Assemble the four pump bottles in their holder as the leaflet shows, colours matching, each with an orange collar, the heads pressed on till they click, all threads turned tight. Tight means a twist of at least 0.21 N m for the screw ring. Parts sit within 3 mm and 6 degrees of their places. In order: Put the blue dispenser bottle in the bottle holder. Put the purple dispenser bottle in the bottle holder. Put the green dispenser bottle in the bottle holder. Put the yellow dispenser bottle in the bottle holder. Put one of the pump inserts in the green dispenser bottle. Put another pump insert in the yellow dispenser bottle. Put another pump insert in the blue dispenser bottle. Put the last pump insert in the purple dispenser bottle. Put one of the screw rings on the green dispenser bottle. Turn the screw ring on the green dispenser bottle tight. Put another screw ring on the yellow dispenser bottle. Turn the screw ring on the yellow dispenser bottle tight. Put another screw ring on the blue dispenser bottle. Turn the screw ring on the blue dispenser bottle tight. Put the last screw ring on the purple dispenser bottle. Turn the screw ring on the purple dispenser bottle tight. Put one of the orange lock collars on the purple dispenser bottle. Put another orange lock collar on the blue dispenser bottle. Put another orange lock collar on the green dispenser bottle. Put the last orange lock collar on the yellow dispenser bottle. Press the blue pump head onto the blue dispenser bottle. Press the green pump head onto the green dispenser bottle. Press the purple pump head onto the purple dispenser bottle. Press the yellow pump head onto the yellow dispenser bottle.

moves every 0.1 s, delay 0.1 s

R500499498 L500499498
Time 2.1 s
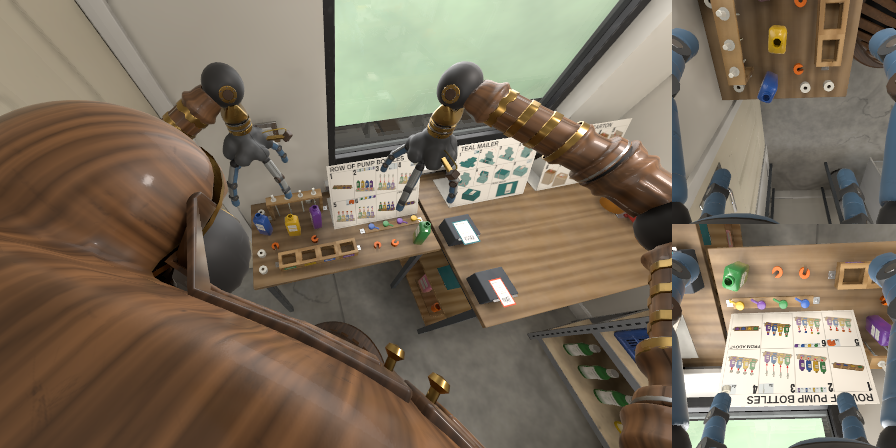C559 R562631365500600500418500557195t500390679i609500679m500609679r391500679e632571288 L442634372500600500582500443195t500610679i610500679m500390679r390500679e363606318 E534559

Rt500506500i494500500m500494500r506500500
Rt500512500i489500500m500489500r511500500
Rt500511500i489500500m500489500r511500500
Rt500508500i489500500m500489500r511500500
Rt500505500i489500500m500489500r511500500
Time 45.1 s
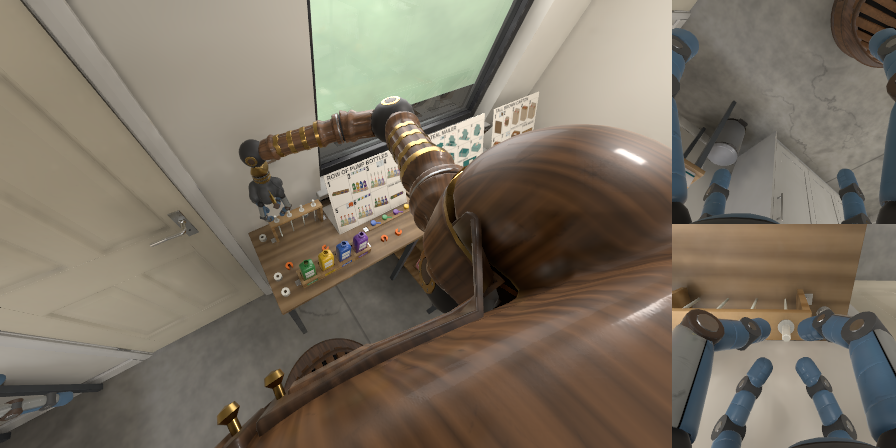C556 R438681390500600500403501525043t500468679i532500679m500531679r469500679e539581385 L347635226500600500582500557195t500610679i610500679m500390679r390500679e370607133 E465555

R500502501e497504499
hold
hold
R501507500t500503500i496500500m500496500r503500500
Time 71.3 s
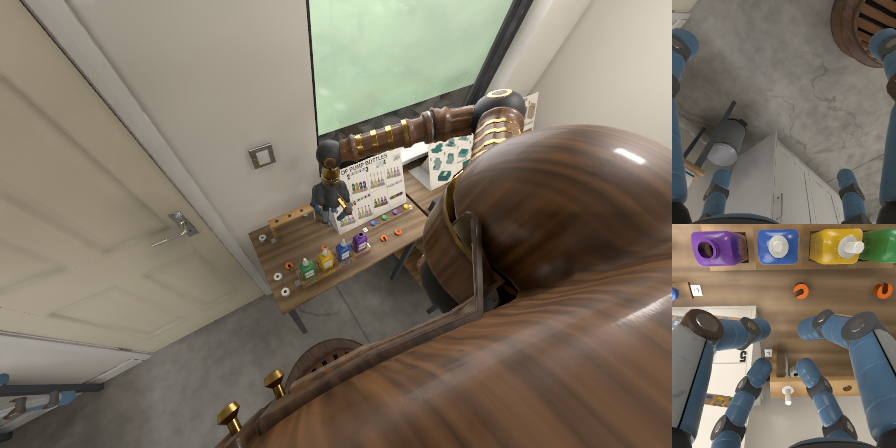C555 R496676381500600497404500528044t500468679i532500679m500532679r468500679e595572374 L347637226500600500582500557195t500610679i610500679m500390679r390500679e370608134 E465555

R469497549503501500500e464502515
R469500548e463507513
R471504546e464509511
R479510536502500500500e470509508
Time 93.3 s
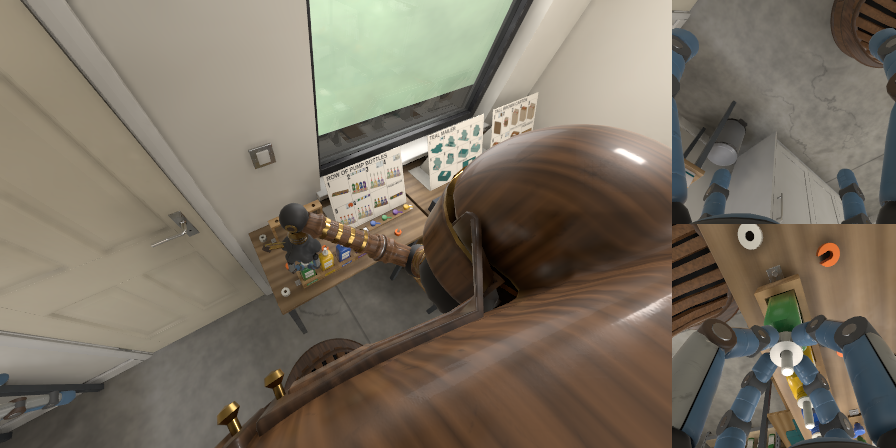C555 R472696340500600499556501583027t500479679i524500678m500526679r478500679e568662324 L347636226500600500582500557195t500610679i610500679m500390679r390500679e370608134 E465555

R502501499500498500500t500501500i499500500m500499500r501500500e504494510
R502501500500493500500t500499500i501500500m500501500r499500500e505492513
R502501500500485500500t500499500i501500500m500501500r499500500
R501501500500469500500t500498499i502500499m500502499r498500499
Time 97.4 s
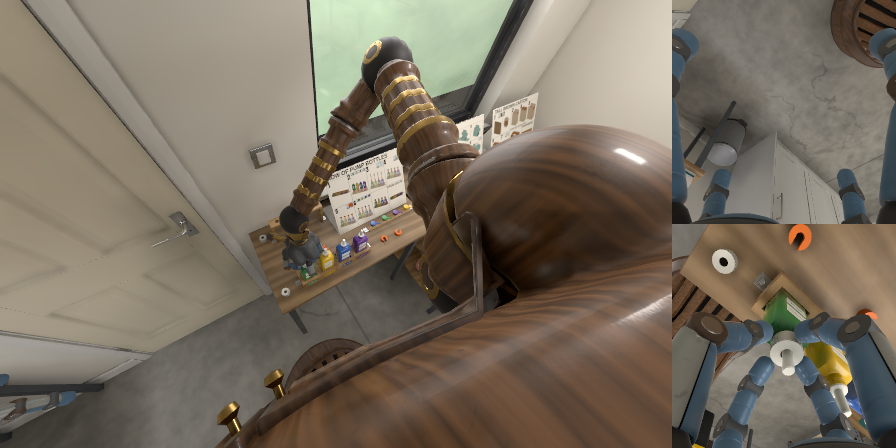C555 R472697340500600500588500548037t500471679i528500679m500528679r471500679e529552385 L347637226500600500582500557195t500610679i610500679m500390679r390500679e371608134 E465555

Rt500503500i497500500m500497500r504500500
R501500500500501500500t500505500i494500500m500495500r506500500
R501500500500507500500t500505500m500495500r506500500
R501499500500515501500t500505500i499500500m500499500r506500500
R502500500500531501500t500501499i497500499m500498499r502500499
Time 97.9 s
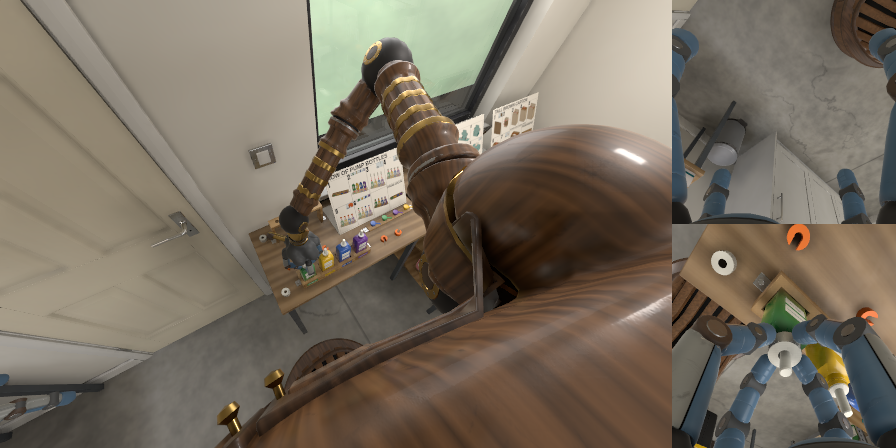C555 R472697340500600500590500544030t500476679i525500680m500525679r475500680e530553385 L347637226500600500582500557195t500610679i610500679m500390679r390500679e371608134 E465555

R502500501500546500500t500503498i492501497m500493497r506499497e523523504
R502500500500552500500t500506496i487501493m499488494r510499494
R501500499500553500500t500508496i485502492m499486493r513499493
R501500499500553500500i486502493
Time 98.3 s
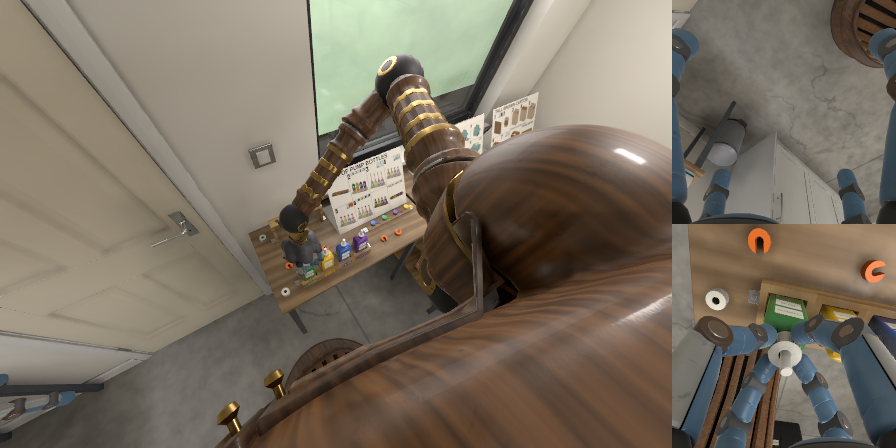C555 R472696340500600500600500494028t500477679i524499680m500525679r477501679e539561386 L347636226500600500582500557195t500610679i610500679m500390679r390500679e370608134 E465555

R501500500500553500500i487502494m500488494
R502500500500553500500e522530497
R502500499501553500500
R501500499501553500500
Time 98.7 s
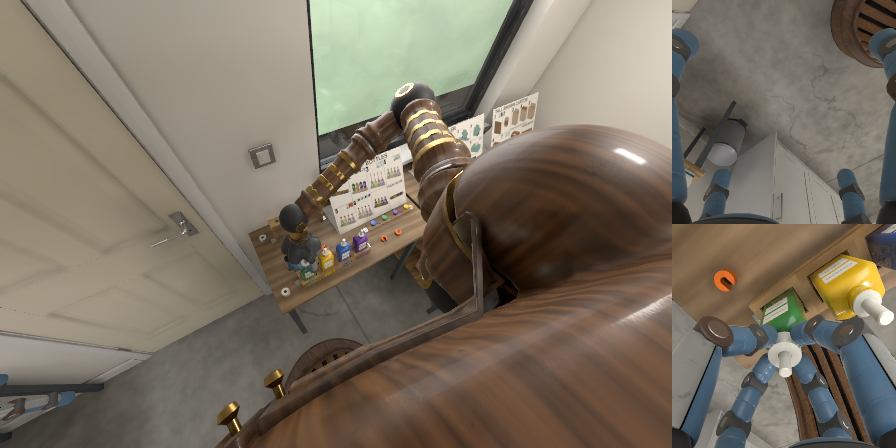C555 R472697340500600500557500418027t500477678i524499679m500524679r477501679e551575386 L347636226500600500582500557195t500610679i610500679m500390679r390500679e370608134 E465555

R501500499500553500500
R501501500500553500500
R501501500501553500500
R501500499501553500500e516534488
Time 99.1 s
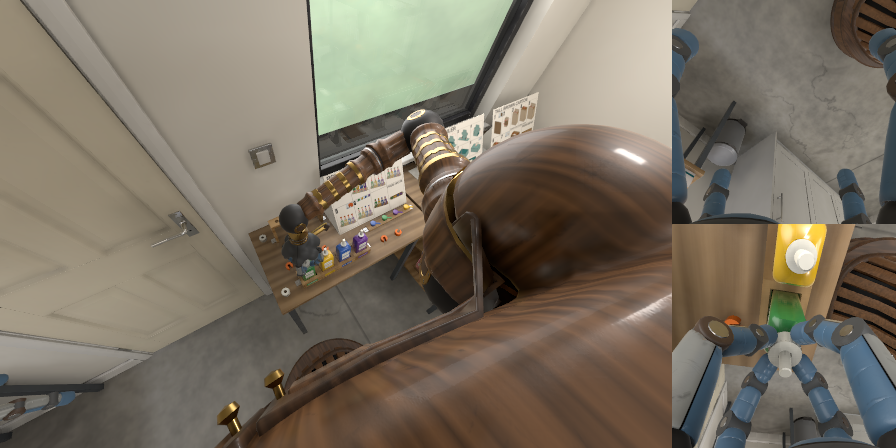C555 R472697340500600500489500401027t500477678i524499679m500524679r477501679e560591382 L347636226500600500582500557195t500610679i610500679m500390679r390500679e370608134 E465555

R501500499500553500500i486503493m499488494r512499494
R501500500500554500500
R501500500500554500500
R502500499500553500500
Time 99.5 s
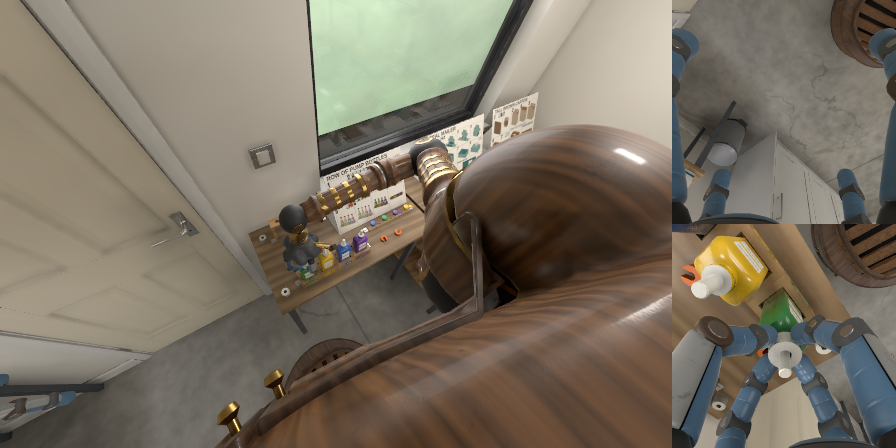C555 R472697340500600500415500448027t500477678i524499679m500524679r477501679e567607376 L347637226500600500582500557195t500610679i610500679m500390679r390500679e370608134 E465555

R502500499501553500500e509536479
R501500499501553500500
R501500499500553500500
R501500500500553500500
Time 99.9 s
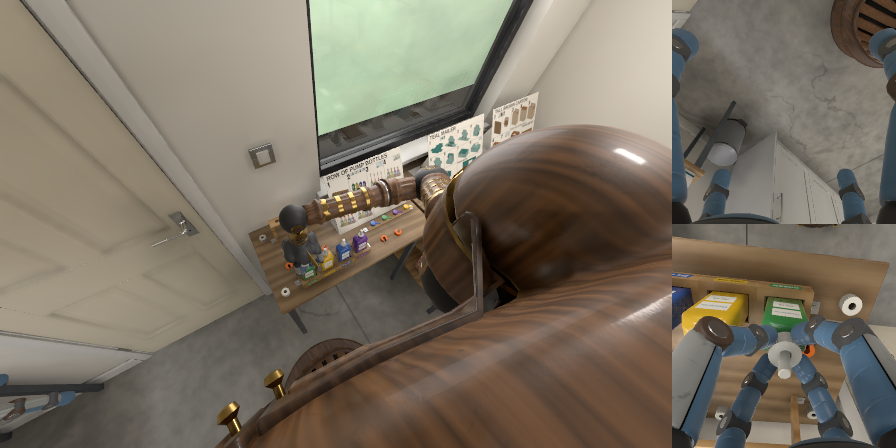C555 R472697340500600500401500516027t500477678i524499679m500524679r477501679e573623366 L347636226500600500582500557195t500610679i610500679m500390679r390500679e370608134 E465555

R501500500500553500500e502537469
R501500500500553500500
R501500499501553500500
R501500499501553499500
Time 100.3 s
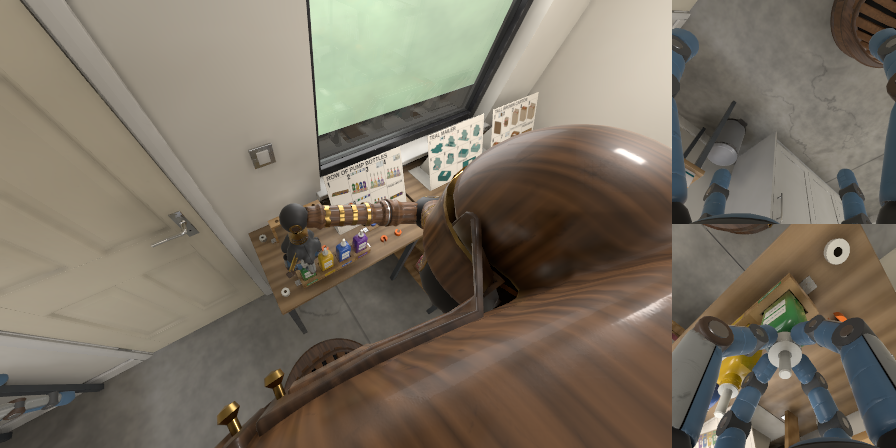C555 R472697340500600499444501583027t500477678i524499679m500524679r477501679e575640351 L347636226500600500582500557195t500610679i610500679m500390679r390500679e370608134 E465555

R501500499500553500500e492535460
R501501499500553500500
R501500500501549500500i486504493r512498494
R501500499501531499500
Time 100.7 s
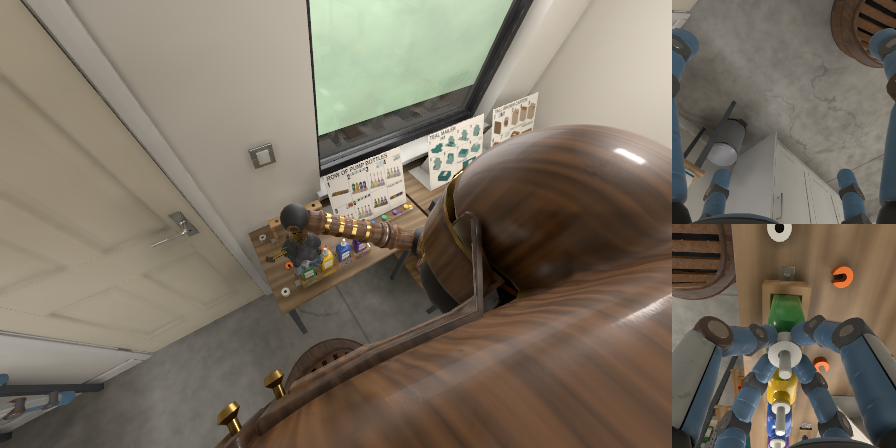C555 R472697340499600499531501595027t500477678i524499679m500524678r477501679e572656333 L347636226500600500582500557195t500610679i610500679m500390679r390500679e370608134 E465555

hold
R501500500501501500500t500506497i488503494m500490495r510499495
Rt500504498i490503495m500492496r508499496
hold
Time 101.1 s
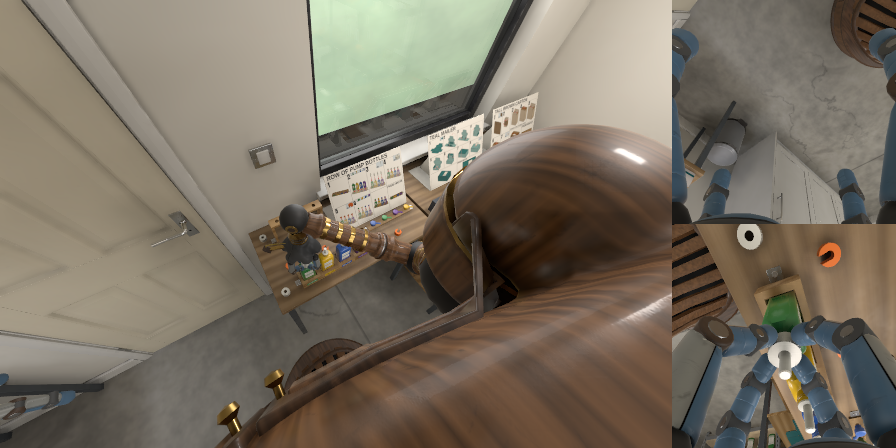C555 R472697340500600500556500583027t500477678i524500679m499524679r477500679e569661326 L347636226500600500582500557195t500610679i610500679m500390679r390500679e370608134 E465555

Rm500491496
Rt500503499i493502497m500494498r506500498e500497504
Rt500501500i498500500m500499500r501500500e502494509
R501499500500498500500t500499500i501500500m500501500r499500500e504491514
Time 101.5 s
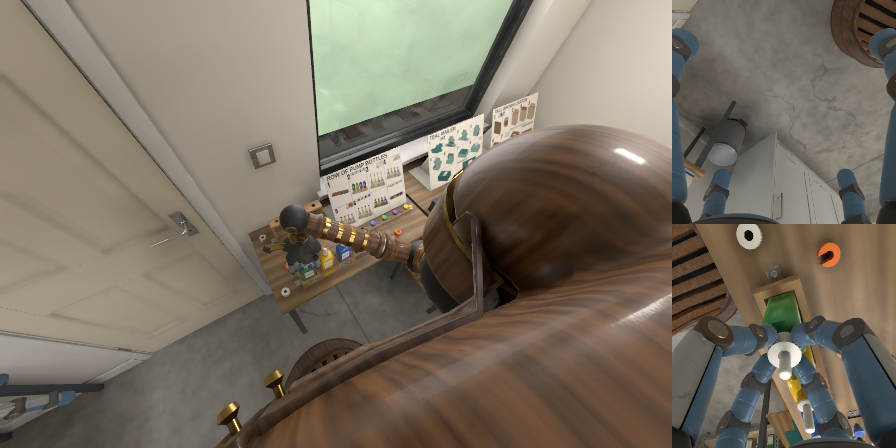C555 R472697340500600500556500583028t500477678i524500679m499524679r477500679e570661327 L347636226500600500582500557195t500610679i610500679m500390679r390500679e370608134 E465555

R502500500500492500500t500499499i501500499m500501499r499500499e506484523
R502500500499485500500t500498499i502500499m500502499r498500499e509475534
R502499500499479501500t500497500i503500500m500502500r498500500e508472537
R501499500500475501500i503500500m500503500r497500500
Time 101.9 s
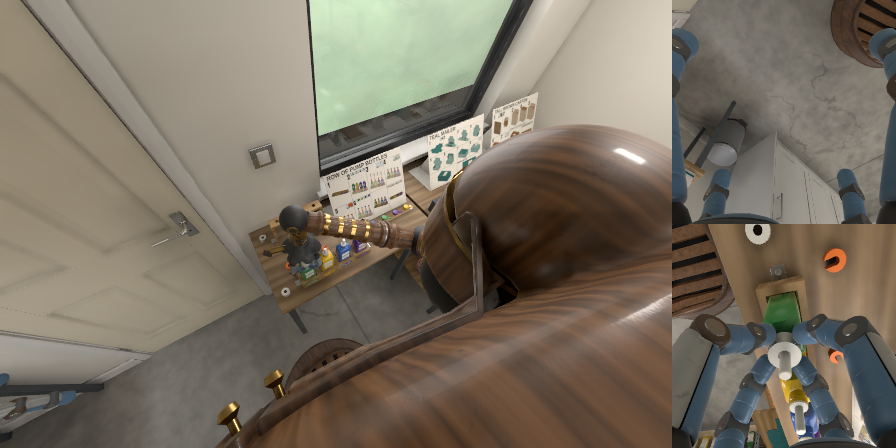C555 R472698340501600500542500591032t500475678i526500679m499527678r474500679e572654337 L347637226500600500582500557195t500610679i610500679m500390679r390500679e370608134 E465555

R501499499500474501500m500501500r498500500
R501499499499469500500t500499500r498500500e502476525
R502499500499460500500m501500500
R502500501499454500500t500499500
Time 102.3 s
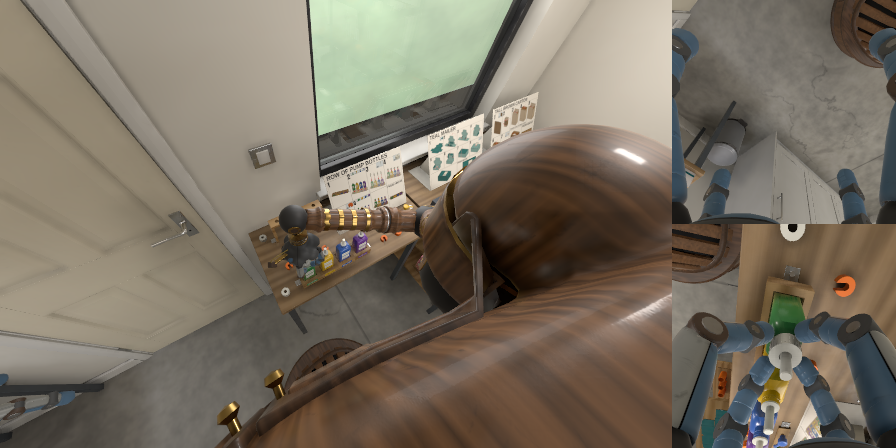C555 R472697340501600500497500600036t500472678i529500679m499528679r472500679e574643349 L347636226500600500582500557195t500610679i610500679m500390679r390500679e370608134 E465555

R501500500499453500500
R501499500499453501500e496464530
R502499499499453501500
R502499500500455501500
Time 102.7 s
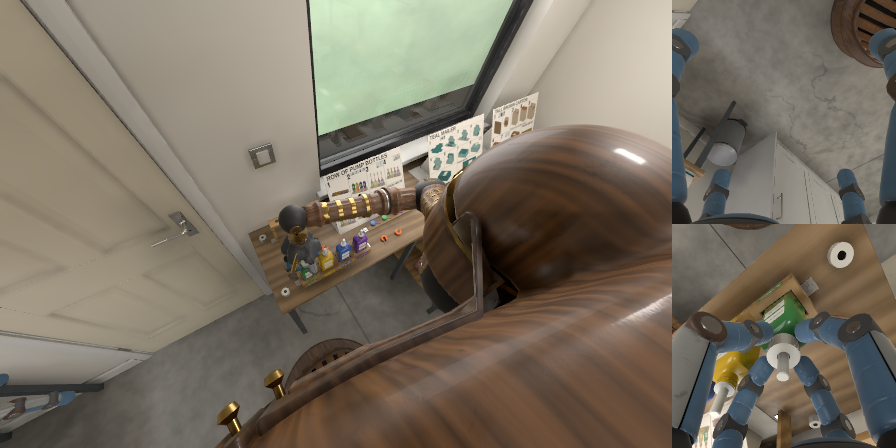C555 R472697340501600500432500573037t500472679i529500679m500528679r471500679e573628362 L347636226500600500582500557195t500610679i610500679m500390679r390500679e370608134 E465555

R501499500500457500500e494476516
R501499500499458500500
R502500500499456500500
R502499500500454500500
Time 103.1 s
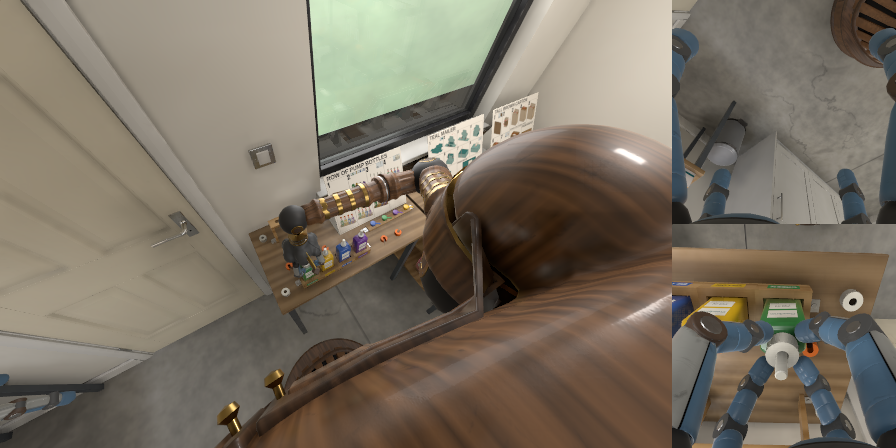C555 R472698340501600500401501516037t500472679i529500679m500528679r471500679e570616370 L347637226500600500582500557195t500610679i610500679m500390679r390500679e370608134 E465555

R501499500500453500500
R501499500500460500500
R502499499499479500500
hold
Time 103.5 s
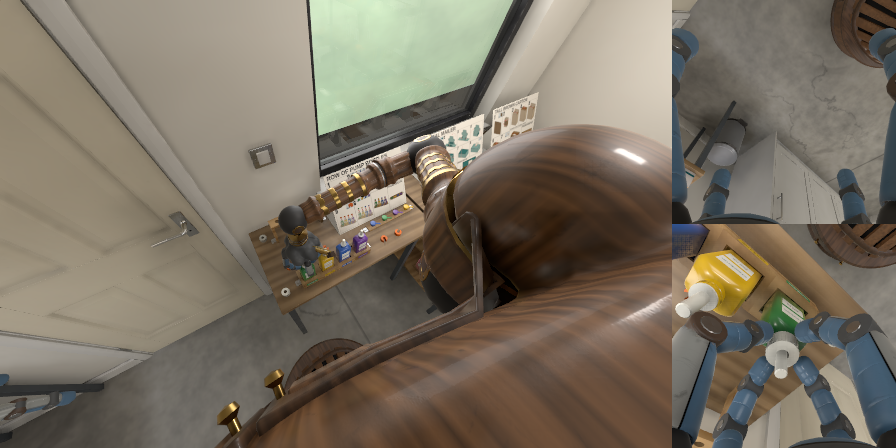C555 R472698340501600501411501455037t500472679i529500679m500528679r471500679e565603377 L347637226500600500582500557195t500610679i610500679m500390679r390500679e370608134 E465555

hold
hold
R501500500t500504500i495500500m500496500r505500500
R501500500500501500500
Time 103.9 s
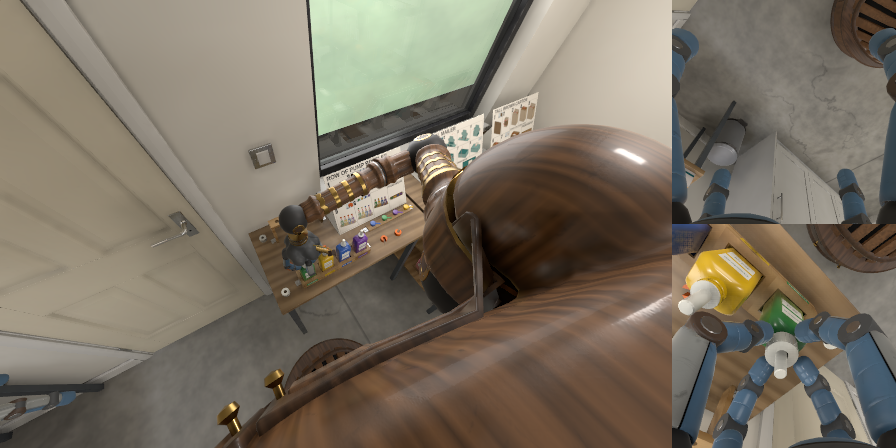C555 R472698340501600500411501454037t500472679i529500679m500528679r471500679e565602378 L347637226500600500582500557195t500610679i610500679m500390679r390500679e370608134 E465555

R501500500500507500500t500504500i494500500m500495500r506500500
R501500500500515501500t500499500i494500499m500495500r501500499
R502500500500530500500t500499500i499500499m500495500
R502500499500544500500t500505498i493501496m500494497r509499496e510530485
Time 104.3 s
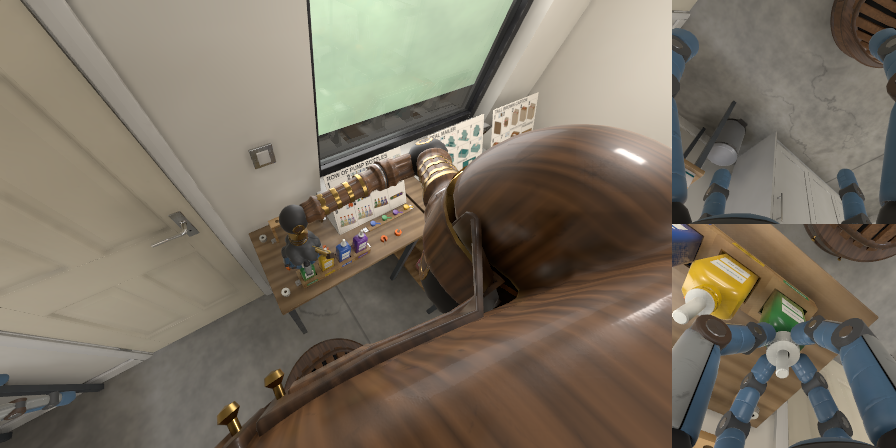C555 R472698340500600500405500470030t500474679i523499680m500524679r474501680e567605377 L347637226500600500582500557195t500610679i610500679m500390679r390500679e370608134 E465555

R501500499501550500500t500511495i487502493m500489493r517499492
R501500500501550500500t500515493i481501490m499483490r522499489
R501500500500551500500
R501501499500551500500r520498490
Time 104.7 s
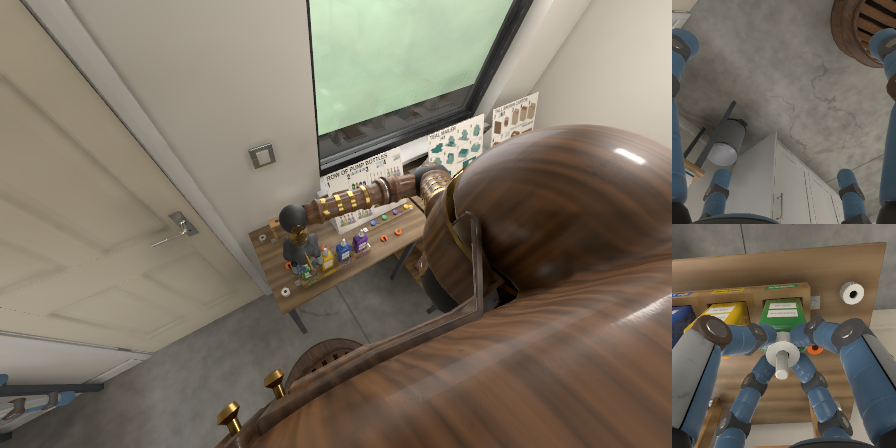C555 R472697340500600500410500543026t500476678i522500678m501522678r476501679e572619368 L347636226500600500582500557195t500610679i610500679m500390679r390500679e370608134 E465555

R501501499501551500500e504535473
R502500500501548500500
R501500500500537500500
R501500499500526500500e499517485
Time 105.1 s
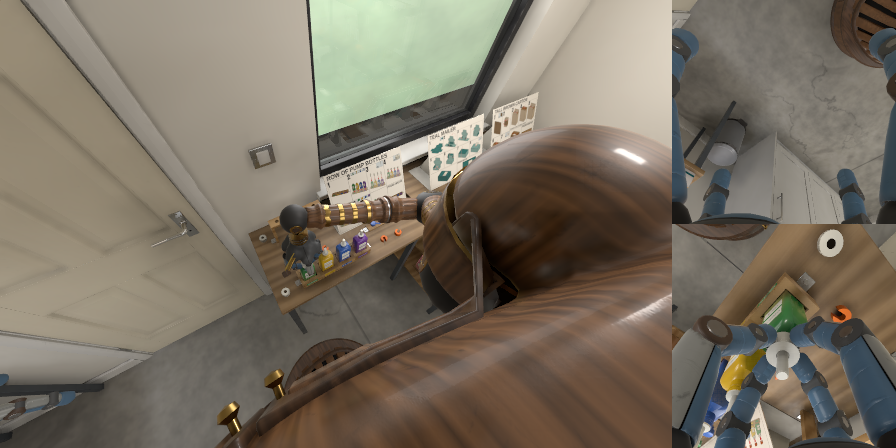C555 R472698340500600499455501589026t500476678i522500678m501522678r476501679e575635356 L347637226500600500582500557195t500610679i610500679m500390679r390500679e370608134 E465555

R501500499501521500500m497483491r520496490e498501500
R501500499501520500500e499498503
R501500500500520500500
R502500500500520500500i482504490m494483490r519493489e500505496
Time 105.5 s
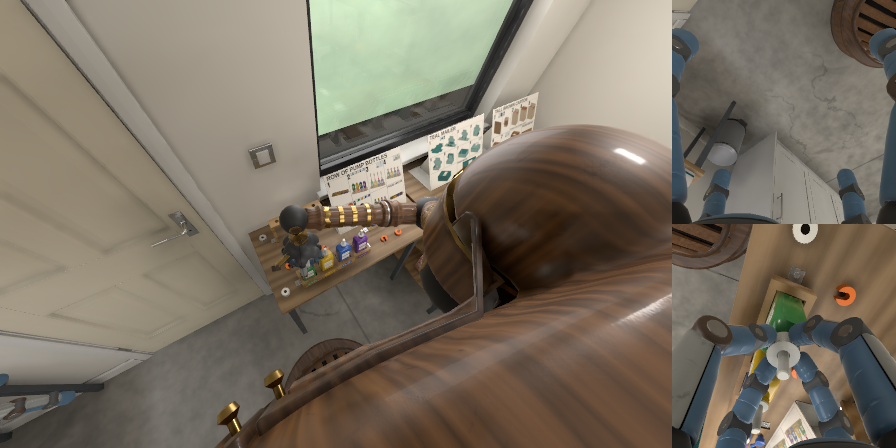C555 R472698340500600500493500600026t500476678i522497678m503522678r477503679e574638353 L347636226500600500582500557195t500610679i610500679m500390679r390500679e370608134 E465555

R502500499500515500500e499497503
R501500499500510500500i482507491m491483491r519489490e499494505
R501500499500508500500
R502500499500508500500i482509491m489484491r519487490
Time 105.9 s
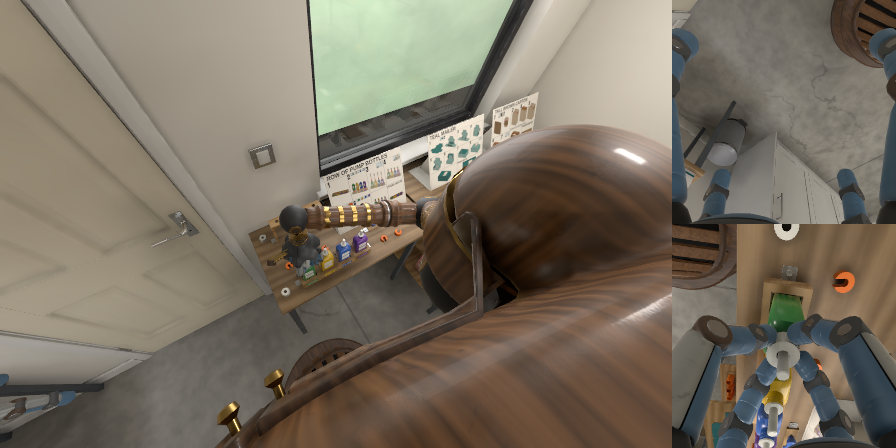C555 R472698340500600500512500599026t500476678i522496678m504522678r477505678e575638353 L347637226500600500582500557195t500610679i610500679m500390679r390500679e370608134 E465555

R502500499500508500500
R502500499500507500500i482510490r519486489
R501499500500498500500
Ri482511491m487484491r519485489
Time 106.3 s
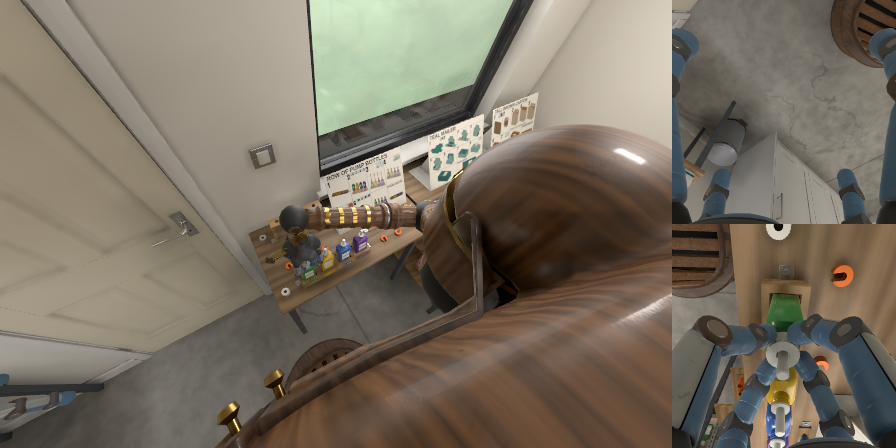C555 R472698340500600500521500598026t500477678i522496678m504522678r477505679e575640351 L347637226500600500582500557195t500610679i610500679m500390679r390500679e370608134 E465555

R502500499
hold
Ri483511491m488484491r520486489
R502500500500500500500
hold
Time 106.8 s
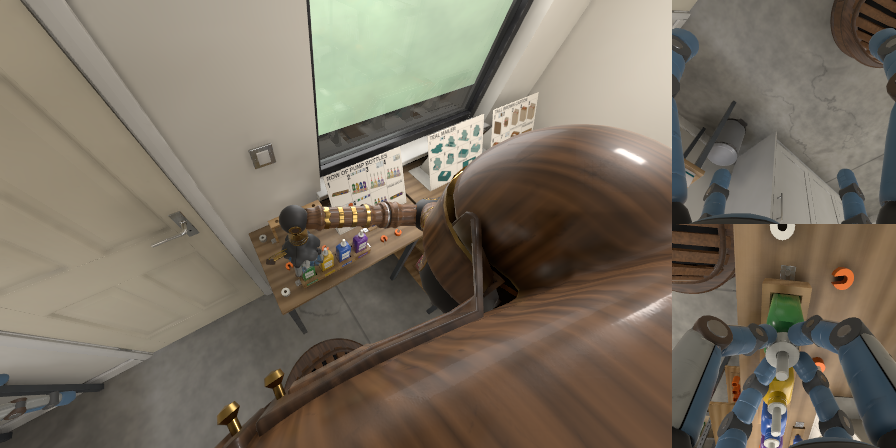C555 R472698340500600500517500599026t500476678i522497678m503522678r476504679e574639352 L347637226500600500582500557195t500610679i610500679m500390679r390500679e370608134 E465555

Rt501513493i483512491m487483491
hold
Rt500509496i488507494m493488494r515492493
R502499499500502500500t500503499i496502498m498496498r505497498
Rt500499500i501500500m500500499r499500500
Rt500499500i501500500m499501500r499499500
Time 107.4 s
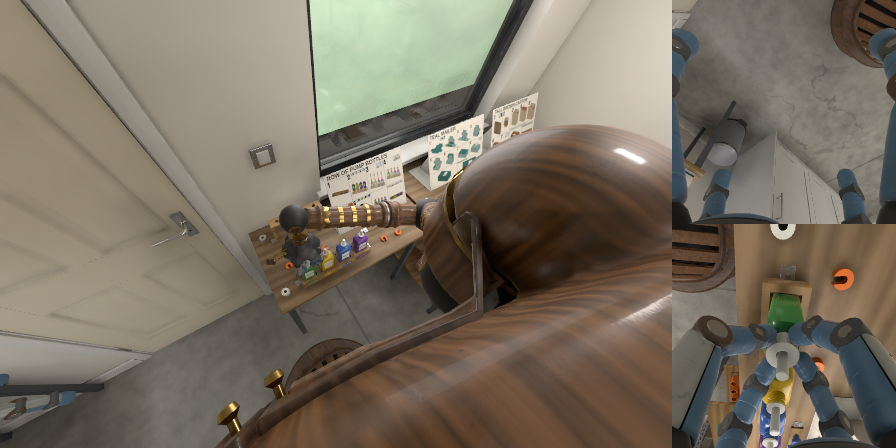C555 R472698340500600500516500599027t500476679i522497679m503523678r476505679e574639353 L347637226500600500582500557195t500610679i610500679m500390679r390500679e370608134 E465555

R502497500t500498500i502501500m499501500r498499500
R501488500t500498500i502501500m499502500r498498500e498488512
R501478500t500494500i507501500m498507500r493498500e496475524
R501471499t500489500i513501500m498512500r489497499e494465531
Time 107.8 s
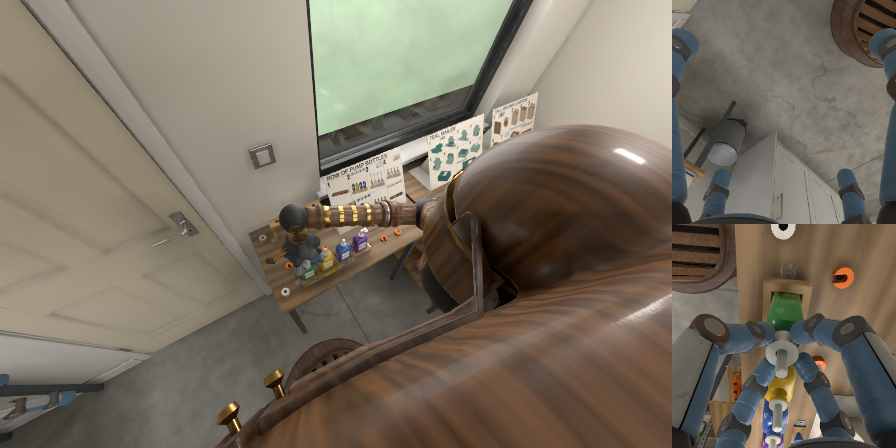C555 R472696340500600500517500599032t500473679i525498679m503525678r473504679e574637354 L347637226500600500582500557195t500610679i610500679m500390679r390500679e370608134 E465555

R498470496500498500500t500485500i516502500m498516500r485497499e490470526
R488477490500492500500r489498500e479482519
R478488482499485500500t500495500m499507501e467484519
R471503477499475500500r498499500e458485519
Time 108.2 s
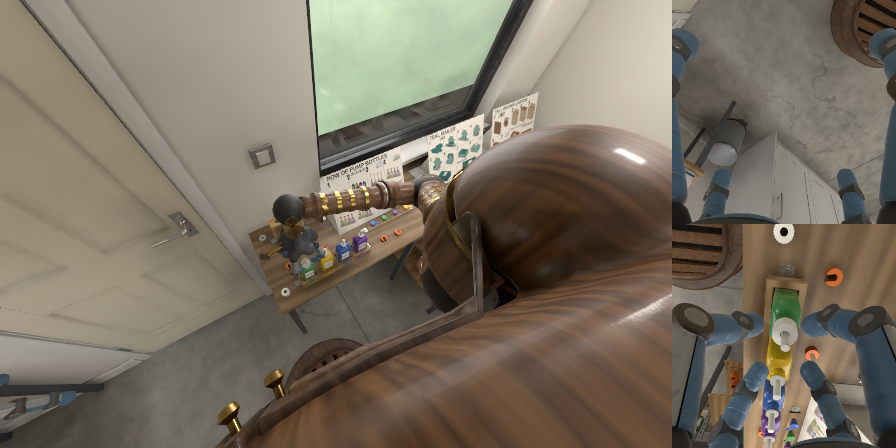C555 R469684338500600500512499599061t500459679i540500679m501540678r459501679e569626365 L347637226500600500582500557195t500610679i610500679m500390679r390500679e370608134 E465555

R468516475500466500500e454488515
R473525478500460501500i501500500e461490510
R480530483499457501500e469489508
R486535488499456501500e474489507
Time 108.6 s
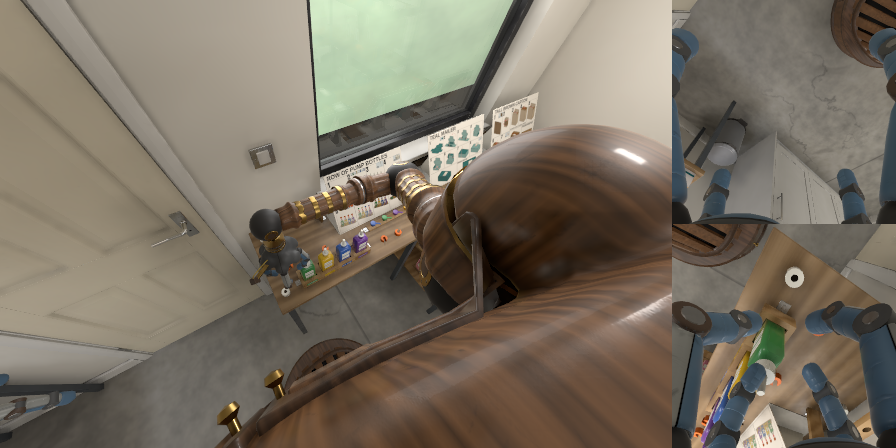C555 R456690329501600500465500594065t500457679i542500679m500542679r457500679e551620372 L347637226500600500582500557195t500610679i610500679m500390679r390500679e371608134 E465555

R489539490499457501500e476491505
R492545493500461501500e479497501
R494547495500468502500e483502498
R498540496499478501500
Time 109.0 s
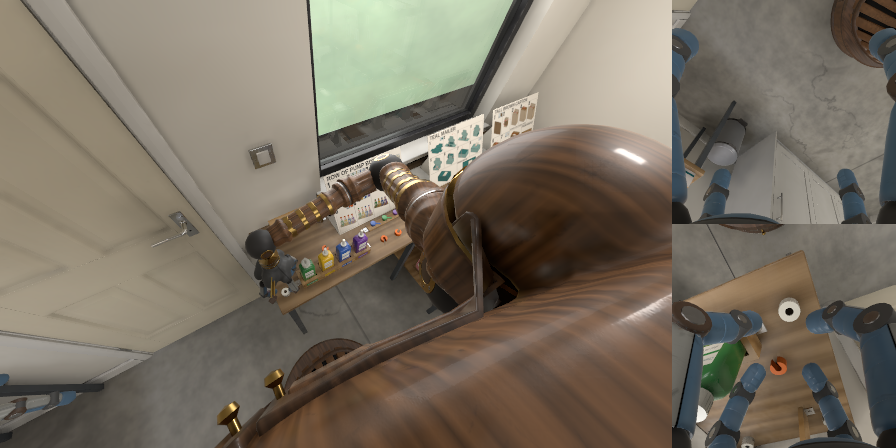C555 R450707324501600500416501554065t500457679i543500679m500542679r457500679e538616374 L347637226500600500582500557195t500610679i610500679m500390679r390500679e370608134 E465555

R501528499499488501500
R502514500
R502503500500499501500
hold
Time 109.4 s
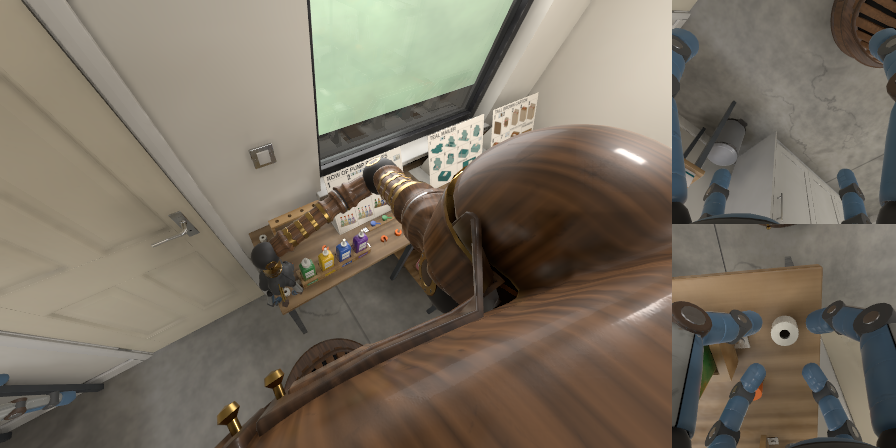C555 R450720323501600500406501534065t500457679i543500679m500542679r457500679e536618373 L347637226500600500582500557195t500610679i610500679m500390679r390500679e371608134 E465555

hold
R500507500t500504500i497500500m500496500r503500500
R500515500501500500500t500505500i495500500m500494500r504500500
R501518500t500505500m500494500r504500500
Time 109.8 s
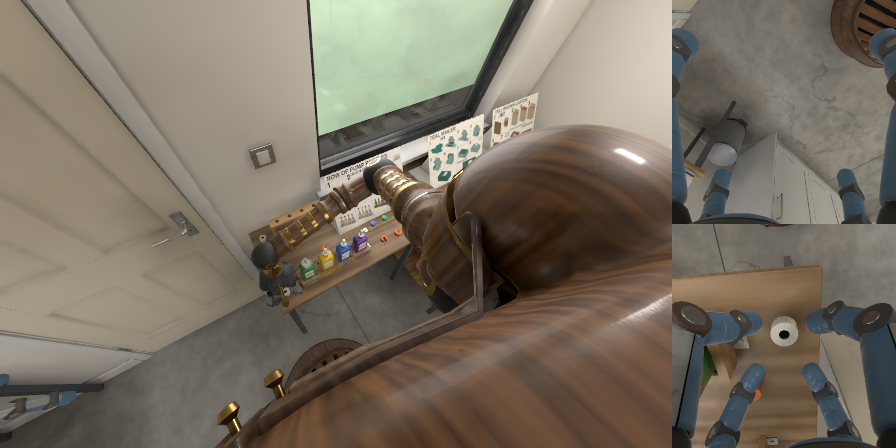C555 R449720323500600500406500534065t500458679i543500679m500542679r457500679e535619372 L347637226500600500582500557195t500610679i610500679m500390679r390500679e370608134 E465555

R501517500t500505500i495500500m500494500r504500500
R501514500t500505500i495500500m500494500r504500500e497504497
R501509500t500505500i495500500m500494500r504500500
R501504500t500505500i495500500m500494499r505500500
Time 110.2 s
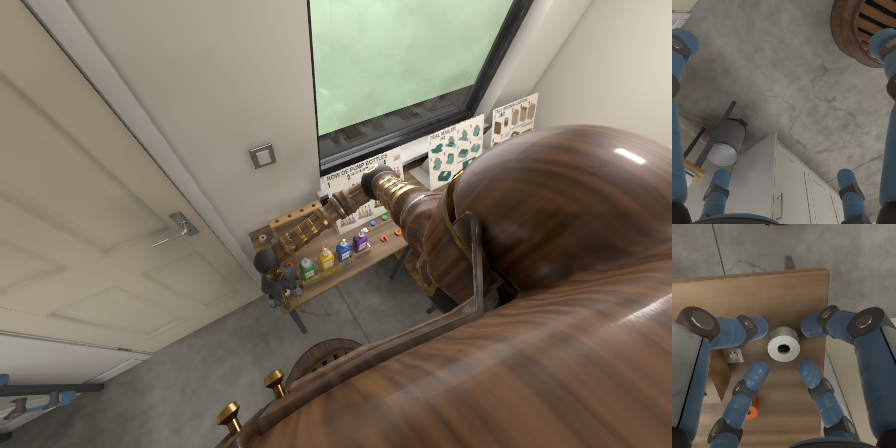C555 R449729323500600500406500534049t500466679i536500679m500534679r463500679e534622370 L347637226500600500582500557195t500610679i610500679m500390679r390500679e371608134 E465555

Rt500505500i495500500m500494499r505500500
Rt500505500i495500500m500494500r505500500
Rt500505500i495500500r505500500
Rt500505500i495500500m500495500r505500500
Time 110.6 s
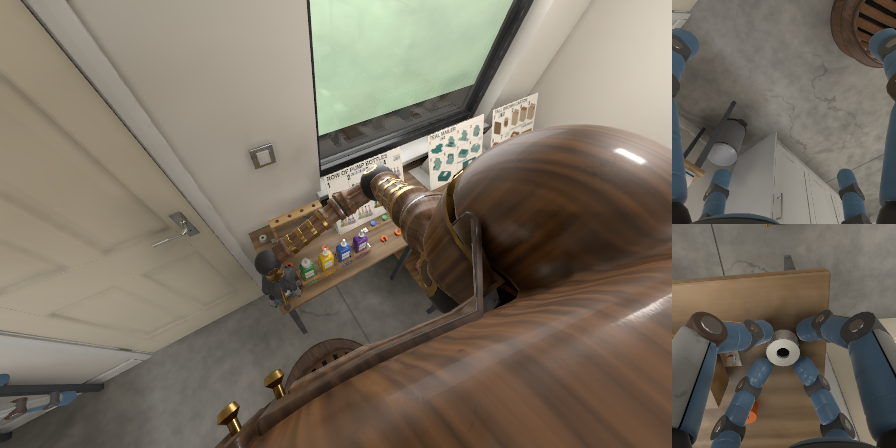C555 R449730323500600500406500534037t500471679i531500679m500528679r468500679e534622370 L347637226500600500582500557195t500610679i610500679m500390679r390500679e371608134 E465555

Rt500505500i495500500m500494500r505500500
Rt500500499i495500500m500499500r505500500
Rt500500499i494500500r505500500
Ri499500500r505500500
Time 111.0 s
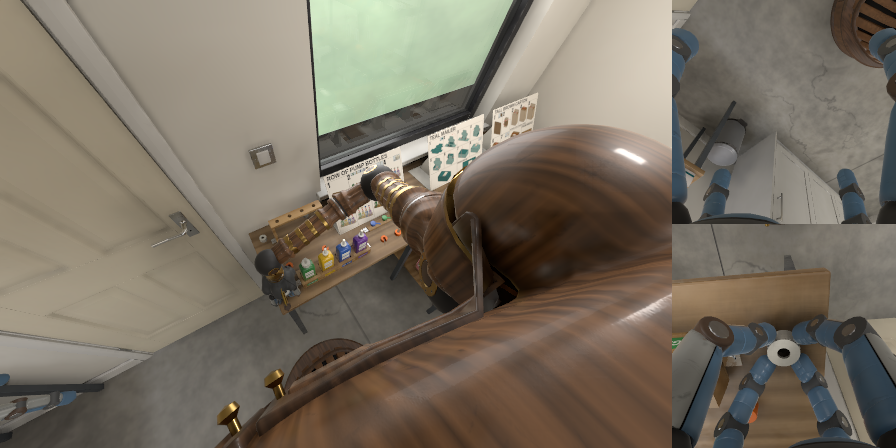C555 R449730323500600500406500534029t500475680i525500679m500524680r474500679e534622370 L347637226500600500582500557195t500610679i610500679m500390679r390500679e371608134 E465555

Rt500505498i496500497m500493497r504500498
Rt500508497i491500495m500488495r508500495
Ri490500495
R502498500500499501500
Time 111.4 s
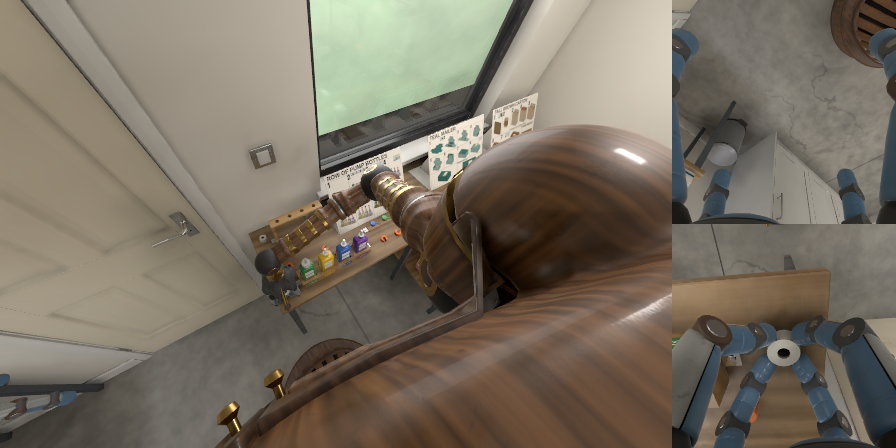C555 R449730323500600500406500534029t500476679i524500679m500524679r476500679e534622370 L347637226500600500582500557195t500610679i610500679m500390679r390500679e371608134 E465555

R502487500500498501500
R501474500500494500500
R501460500500483500500
R502451500500471500500e489455521
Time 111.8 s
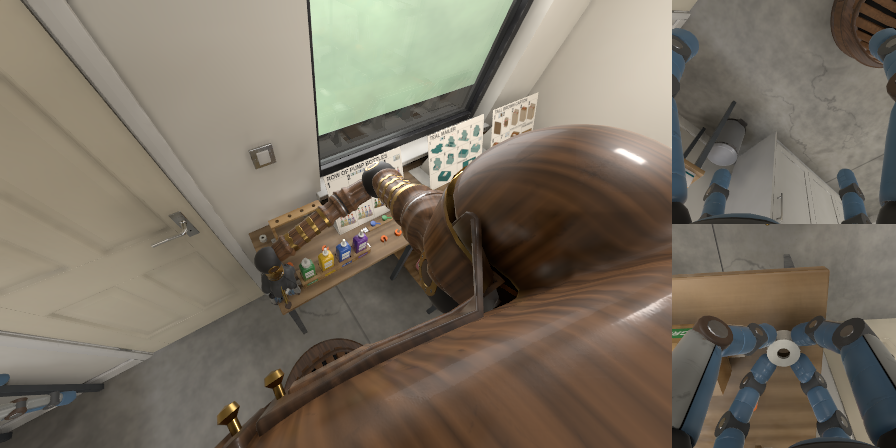C555 R449725324500600501405499530027t500476679i523500679m500523679r476500678e535619372 L347637226500600500582500557195t500610679i610500679m500390679r390500679e371608134 E465555

R505451502500463499500t500507497i490500495m501488495r509501496e487447522
R508457504499458499500t500508496i488500494m501487494r510501495e490446519
R510465506499457499500t500509496m501486493r511501494e493449515
R511470507499457499500e496452512
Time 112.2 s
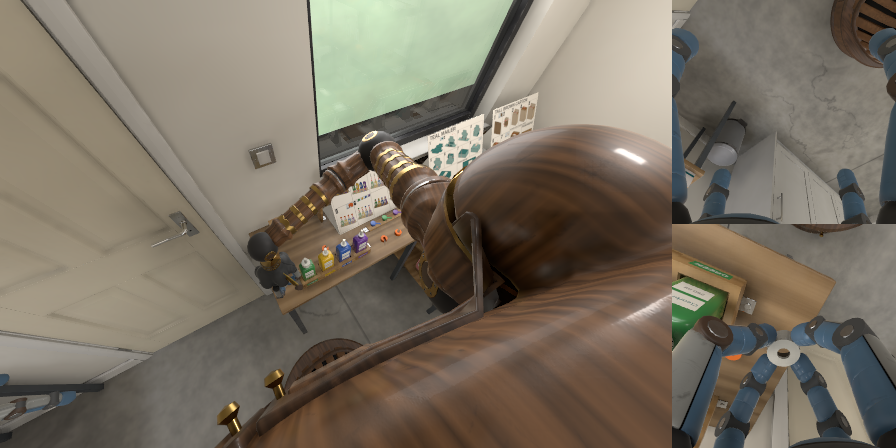C555 R450707324499600501401499486027t500476679i523500679m500523679r476500678e531598381 L347637226500600500582500557195t500610679i610500679m500390679r390500679e371608134 E465555

R513475507499456500500r511501495e499455509
R514478508500456500500t500508496e498457506
R514480509500457500500e499459504
R514482509499457499500
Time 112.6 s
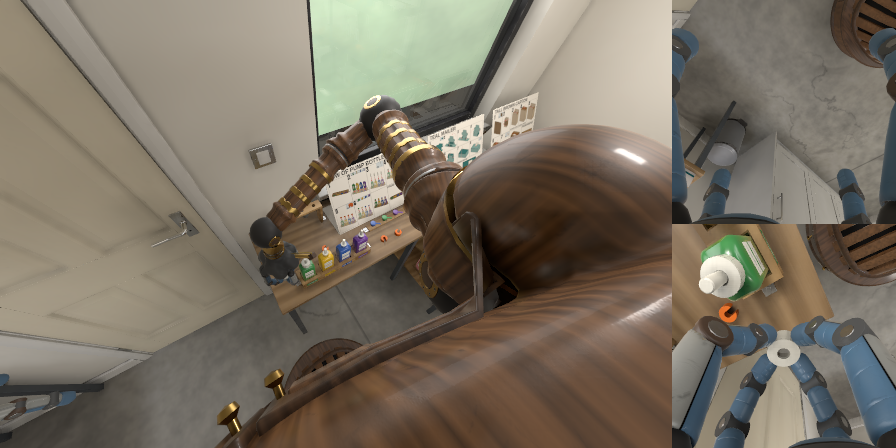C555 R456693328499600500437500422027t500476679i523500679m500523679r476500678e531578385 L347637226500600500582500557195t500610679i610500679m500390679r390500679e371608134 E465555

R516484509499457499500
R517485510500457500500e506463501
R518486511500457500500e506462500
R520487512500457500500e507464498
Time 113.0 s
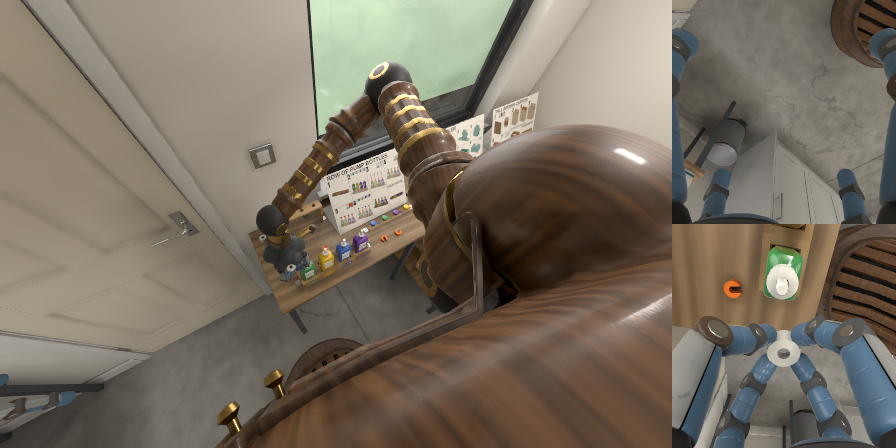C555 R462686332500600500498500400027t500476679i523500679m500523679r476500678e533561386 L347636226500600500582500557195t500610679i610500679m500390679r390500679e371608134 E465555

R521488513500457500500
R523489515500458499500
R526490517500458500500
R530492519499459500500e518466494
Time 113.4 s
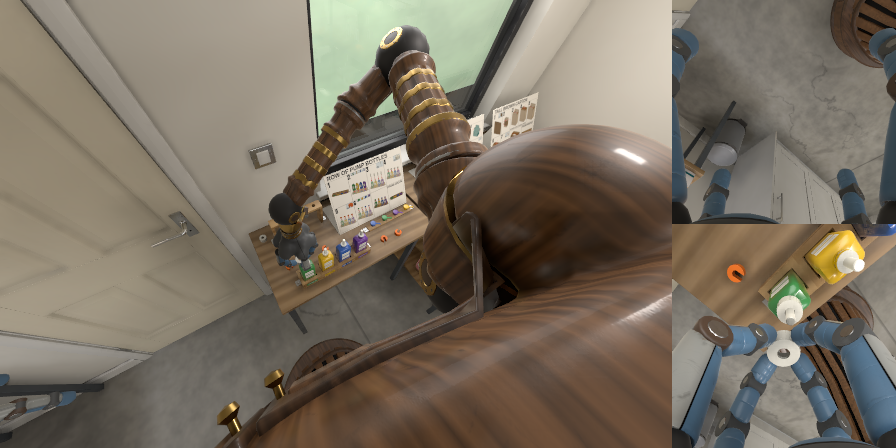C555 R470681338501600500559500419027t500476679i523500679m500523679r476500678e537546385 L347637226500600500582500557195t500610679i610500679m500390679r390500679e371608134 E465555

R536495523500461500500e522467493
R540499525500464500500
R534505521500473500500e528492497
R523509514500483500500e526510501
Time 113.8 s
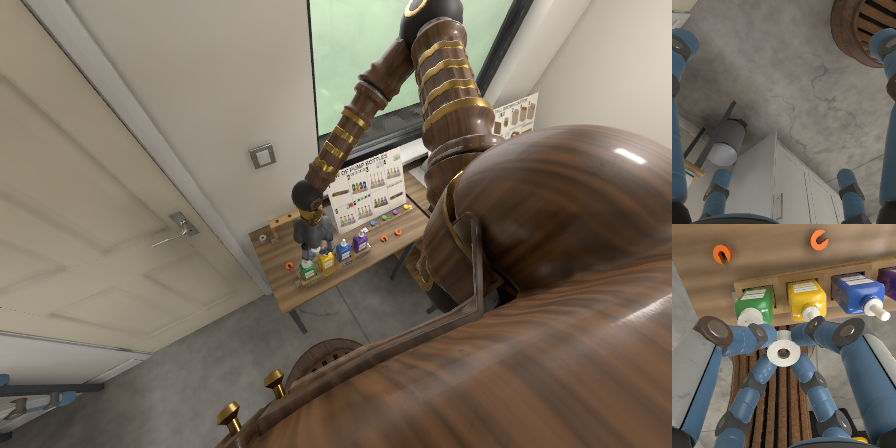C555 R485679347500600500594500466027t500476679i523500679m500523679r476500678e547533382 L347637226500600500582500557195t500610679i610500679m500390679r390500679e371608134 E465555

R512508507500492499500e517512503
Re505506502
R501500500
hold
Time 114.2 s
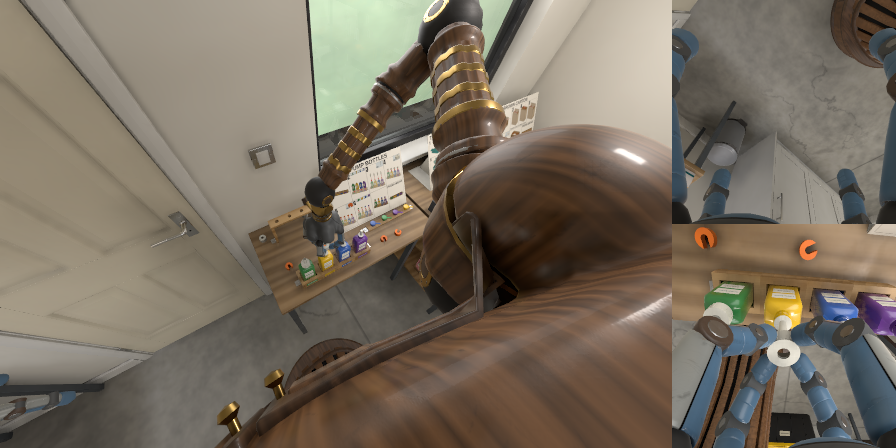C555 R491682351501600500598499482027t500476679i523500679m500523679r476500678e554536382 L347636226500600500582500557195t500610679i610500679m500390679r390500679e370608133 E465555

R501499499500499500500
R501500499500494501500e505504501
R502502500500488501500e511512502
R502503500500484501500e513516502
